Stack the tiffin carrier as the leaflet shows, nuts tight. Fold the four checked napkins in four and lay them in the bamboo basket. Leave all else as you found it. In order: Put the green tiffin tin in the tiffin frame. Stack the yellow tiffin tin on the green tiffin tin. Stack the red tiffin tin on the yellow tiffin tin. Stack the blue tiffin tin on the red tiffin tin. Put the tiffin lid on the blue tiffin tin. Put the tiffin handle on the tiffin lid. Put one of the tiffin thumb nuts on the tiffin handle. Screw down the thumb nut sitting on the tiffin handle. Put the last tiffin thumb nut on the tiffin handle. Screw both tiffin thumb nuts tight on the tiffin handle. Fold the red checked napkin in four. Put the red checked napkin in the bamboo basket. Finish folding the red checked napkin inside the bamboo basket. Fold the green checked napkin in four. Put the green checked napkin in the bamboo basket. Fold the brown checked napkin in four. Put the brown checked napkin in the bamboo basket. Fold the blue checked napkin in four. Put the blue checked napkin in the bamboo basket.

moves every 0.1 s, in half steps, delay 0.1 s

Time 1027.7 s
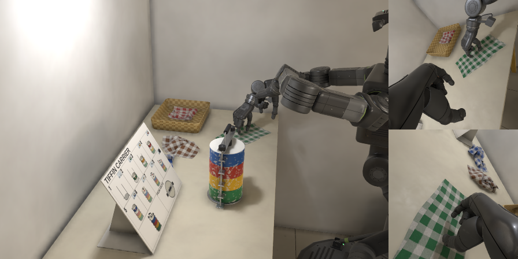C526 R562729713500600500423500436024t515519624i515574626m507543575r490540566l479539560e654664725 L576675645500600500556500417036t515488625i515418626m506456574r490460566l479461560e582616547

R503500500
R503504500
R503508500
R503510500
R503510500
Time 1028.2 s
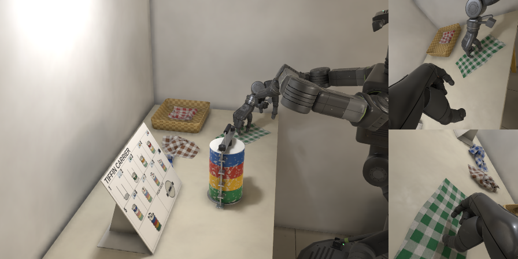C526 R562731713500600500423500436024t515519624i515574626m507543575r490540566l479539560e653665725 L576675645500600500556500417036t515488625i515418626m506456574r490460566l479461560e582616547

R503512500
R503512500
R503512500
R502508501
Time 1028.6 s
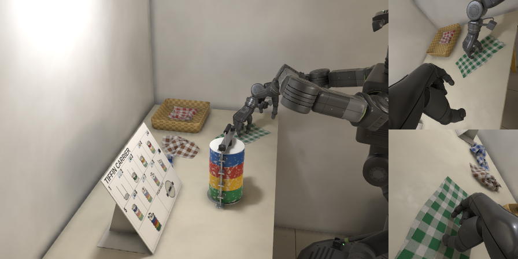C526 R562733713500600500423500436024t515519624i515574626m507543575r490540566l479539560e653667724 L576675645500600500556500417036t515488625i515418626m506456574r490460566l479461560e582616547

R502506501
hold
hold
Ri500501500
